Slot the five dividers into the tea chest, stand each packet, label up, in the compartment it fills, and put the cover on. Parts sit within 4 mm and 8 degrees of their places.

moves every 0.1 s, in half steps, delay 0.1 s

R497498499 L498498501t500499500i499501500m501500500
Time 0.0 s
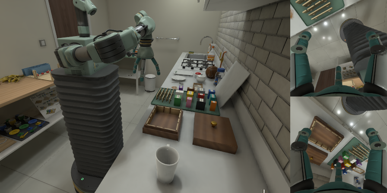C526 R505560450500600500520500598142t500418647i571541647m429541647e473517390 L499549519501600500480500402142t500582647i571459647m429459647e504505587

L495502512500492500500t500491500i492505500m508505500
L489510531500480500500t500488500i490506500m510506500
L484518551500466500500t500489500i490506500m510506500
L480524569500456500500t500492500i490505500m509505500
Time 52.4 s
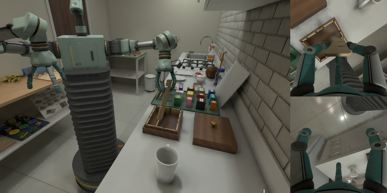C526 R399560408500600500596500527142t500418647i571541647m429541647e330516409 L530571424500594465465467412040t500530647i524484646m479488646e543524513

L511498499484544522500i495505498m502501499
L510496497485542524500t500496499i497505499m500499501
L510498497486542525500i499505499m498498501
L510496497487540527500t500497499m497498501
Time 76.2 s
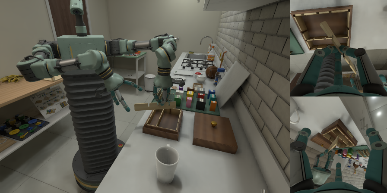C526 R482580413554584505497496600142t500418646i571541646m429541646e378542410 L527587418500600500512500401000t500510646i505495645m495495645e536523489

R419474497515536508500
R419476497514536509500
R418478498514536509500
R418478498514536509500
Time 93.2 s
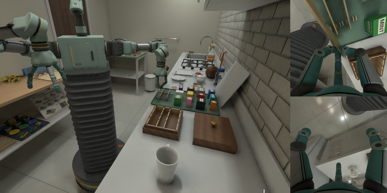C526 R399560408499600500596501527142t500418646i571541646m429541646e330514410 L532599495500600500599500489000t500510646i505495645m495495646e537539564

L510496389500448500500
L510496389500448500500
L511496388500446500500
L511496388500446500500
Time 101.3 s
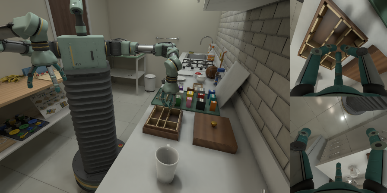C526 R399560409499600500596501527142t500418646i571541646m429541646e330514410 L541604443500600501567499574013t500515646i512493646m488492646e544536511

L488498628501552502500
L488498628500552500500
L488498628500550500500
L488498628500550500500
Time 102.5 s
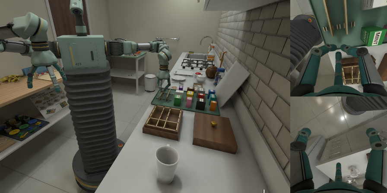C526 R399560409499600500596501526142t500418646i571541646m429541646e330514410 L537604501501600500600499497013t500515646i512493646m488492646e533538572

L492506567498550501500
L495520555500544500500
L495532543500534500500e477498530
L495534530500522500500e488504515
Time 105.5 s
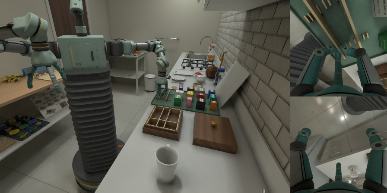C526 R399560409499600500596501527142t500418646i571541646m429541646e330515410 L536619513500600500595500468000t500510646i506495644m495495644e528539580

Lt500476484
hold
hold
L498478501
L497458499
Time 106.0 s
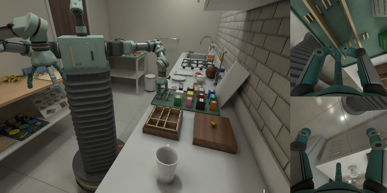C526 R399560409499600500596501527142t500418646i571541646m429541646e330515410 L536619513500600500595500468000t500510645i506495644m495495644e528539580

L498426492e499490503
L499402480e506488495
L503398458500494500500
L505410436500484500500
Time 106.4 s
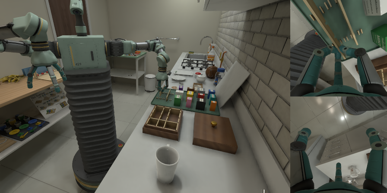C526 R399560409499600500596501526142t500418646i571541646m429541646e330514410 L536609511500600500595500468000t500510645i506495644m495495644e527537580

L507436419501470502500
L509460409501460502500
L509478405500452500500
L509488405500448500500
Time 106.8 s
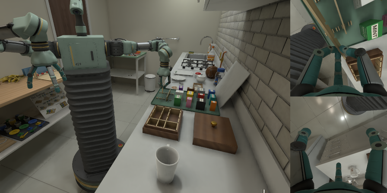C526 R399560408499600500596501526142t500418646i571541646m429541646e330515410 L538599499500600500598500483000t500510645i506495644m495495644e533536571

L508494403500448500500
L507496406500448500500
L508496403500448500500
L508496403499448498500
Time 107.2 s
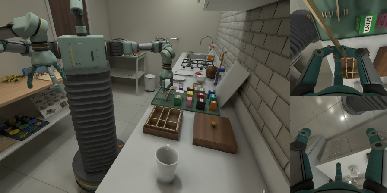C526 R399560409499600500596501527142t500418646i571541646m429541646e330514410 L540598484499600500599501511000t500510645i506495644m495495644e540537556

L508496403499448498500
L509498405500448500500
L507496406500448500500
L509496405500446500500
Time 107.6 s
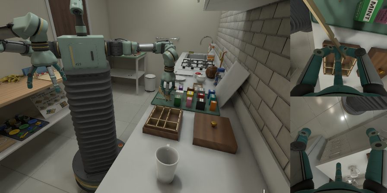C526 R399560408499600500596501526142t500418646i571541646m429541646e330514410 L541598469500600500592500538000t500510645i506495644m495495644e544536541

Re502500499 L507496406500448500500e505494398
L507496406500448500500
L507496410500448500500
L507496415499448498500
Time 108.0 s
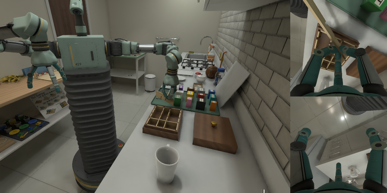C526 R399560408499600500596501527142t500418646i571541646m429541646e330514410 L543598454499600500578501562000t500510645i506495644m495495644e545536526

L507498422501448497500
L505502427499448498500
L504512435500448500500
L505522441500448500500
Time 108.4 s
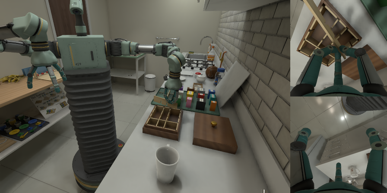C526 R399560408499600500596501527142t500418646i571541646m429541646e330514410 L545599440499600500555500584000t500510645i506495644m495495644e544536511

L504530448500452500500
L504534451499460498500
L502526461499474498500
L501518472
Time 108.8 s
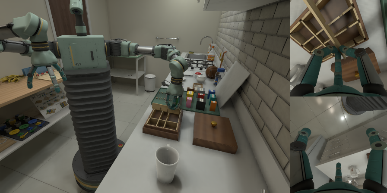C526 R399560408499600500596501526142t500418646i571541646m429541646e330514410 L546604432499600500536500593000t500510645i506495644m495495644e542539504

L499506485
L497500495
hold
hold
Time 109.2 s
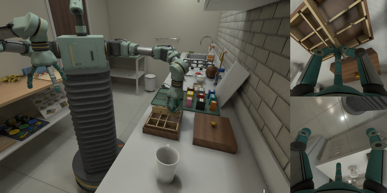C526 R399560409499600500596501527142t500418646i571541646m429541646e330514410 L546606430499600500532500595000t500510645i506495644m495495644e541540500

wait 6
L497498504502500499500
L498500505504498498500
L497504504
L497508504
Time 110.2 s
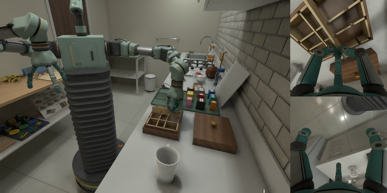C526 R399560409499600500596501527142t500418646i571541646m429541646e330514410 L546606430500600501532499595000t500510645i506495644m495495644e541540500

L496512502
L496514502
L496512502
L496512502
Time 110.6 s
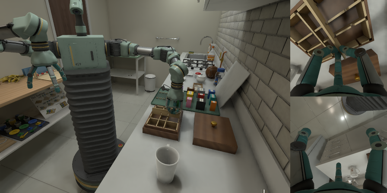C526 R399560408499600500596501526142t500418646i571541646m429541646e330514410 L546608430500600502531498595000t500510645i506495644m495495644e541541500

L496512502
L496512502
L496512502
L496512502
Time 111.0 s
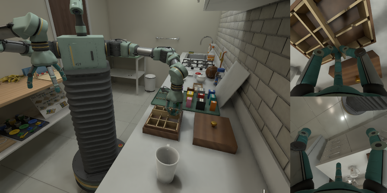C526 R399560408499600500596501527142t500418646i571541646m429541646e330514410 L546611430500600502531498595000t500510645i506495644m495495644e541542499

L496512502
L496512502
L496512502
L496512502
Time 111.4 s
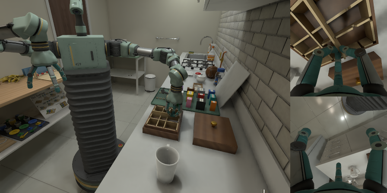C526 R399560408499600500596501527142t500418646i571541646m429541646e330514410 L546613430500600502531498595000t500510645i506495644m495495644e541543499

L498512501
L498512501
L498512501
L496512502
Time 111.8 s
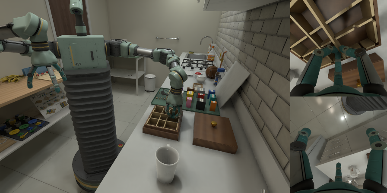C526 R399560408499600500596501527142t500418646i571541646m429541646e330514410 L546615430500600502531498595000t500510645i506495644m495495644e541545499

L497514504
L497512504
hold
hold
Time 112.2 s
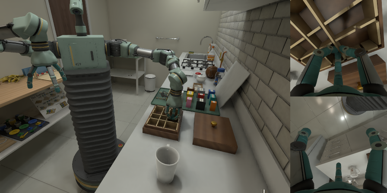C526 R399560408499600500596501527142t500418646i571541646m429541646e330514410 L546618430500600502531498595000t500510645i506495644m496495644e540546499

Lm525517477
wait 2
Lt500485492i484511488m516511488
Lt500497499i497502499m503502499
Lt500501500i501499500m499500500
Lt500502500i502499500m498499500
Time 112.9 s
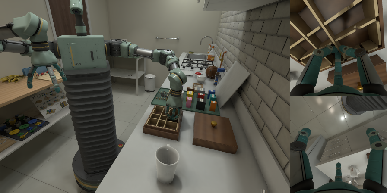C526 R399560409499600500596501527142t500418646i571541646m429541646e330514410 L546618430500600502531498595002t500511646i506495645m495495645e540546499

hold
hold
Lt500500499
hold
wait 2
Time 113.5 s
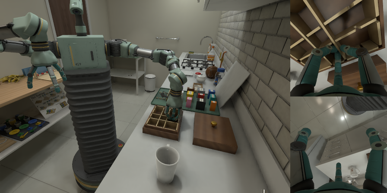C526 R399560408499600500596501527142t500418646i571541646m429541646e330514410 L546618430500600502531498595006t500513645i508494645m493493645e540546499

L497480504m500501499
L497460508500502500500
L498436522500512500500i500501499
L498424539500524500500
L499428559500538500500i501500500m498499500
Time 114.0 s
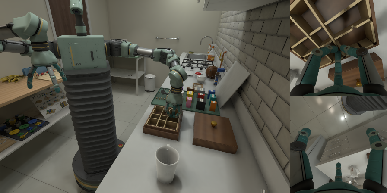C526 R399560408499600500596501527142t500418646i571541646m429541646e330514410 L546613431500600502534498594006t500513645i508494644m493494644e541544500

L499442575500546500500t500501501i503499502m496499502
L499462589501550502500i504499502
L500478599501550502500m496499502
L500488604501550502500t500501500i502499501
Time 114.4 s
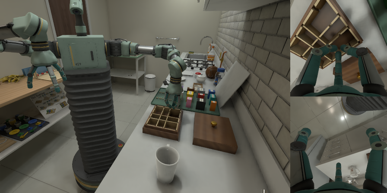C526 R399560409499600500596501526142t500418646i571541646m429541646e330514410 L546604445500600502558498582011t500514646i511493646m489493646e544539514

L500492608498552501500t500501500
L500494608498552501500i501499501
L500496608498552501500
L500498608500552500500
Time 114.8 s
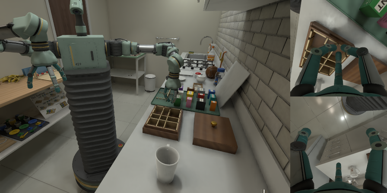C526 R399560409499600500596501527142t500418646i571541646m429541646e330514410 L547604461500600501578499563013t500515646i512493646m488493646e545537531

L500498608500552500500
L500498608500552500500
L500496608501552502500
L499496606501550502500e474500597
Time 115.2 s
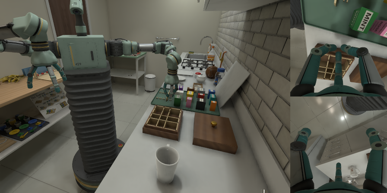C526 R399560409499600500596501526142t500418646i571541646m429541646e330514410 L548604476501600501591499542013t500515646i513492647m488493646e543537544

Re504504498 L500496604500550500500e469502593
L499498598500552500500
L500496590498552501500
L500498581498552501500
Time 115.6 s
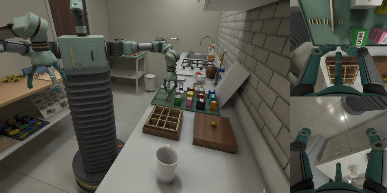C526 R399560409499600500596501526142t500418646i571541646m429541646e330515410 L548604491501600500599499515013t500515646i513492647m488493646e539537559

L500500572498552501500
L499502564500552500500
L499506555500550500500
L499518546500544500500
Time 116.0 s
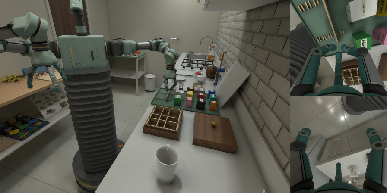C526 R399560409499600500596501527142t500418646i571541646m429541646e330515410 L548604502500600500599500487013t500515646i513492647m488493646e534535570

L500530538500536500500
L499532528500524500500
L498528517
L497518508e501510502
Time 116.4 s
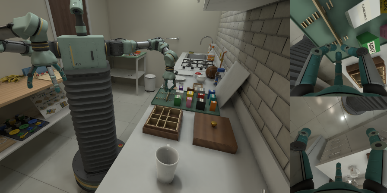C526 R399560409499600500596501526142t500418646i571541646m429541646e330515410 L549609508500600500595500469013t500515646i513492647m488493646e531534575

L497512504
L498506501
L496504502
hold
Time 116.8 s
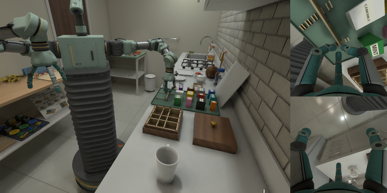C526 R399560408499600500596501527142t500418646i571541646m429541646e330515410 L549611509500600500595500468013t500515646i513492647m488493646e531535575

hold
hold
L499516503
L499532503
L499542503
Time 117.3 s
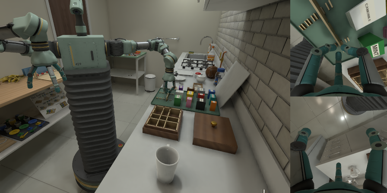C526 R399560409499600500596501527142t500418646i571541646m429541646e330515410 L549612509500600500595500468013t500515646i513492647m488493646e531535575

L496540502
L496526502
L496514502
hold
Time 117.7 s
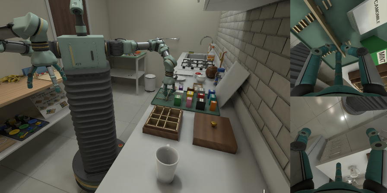C526 R399560408499600500596501526142t500418646i571541646m429541646e330515410 L549619509500600500595500468013t500515646i513492647m488493646e532536573

hold
hold
Lt500497500i496502500m503502500
Lt500496500i496503500
Lt500496500i496503500m503502500
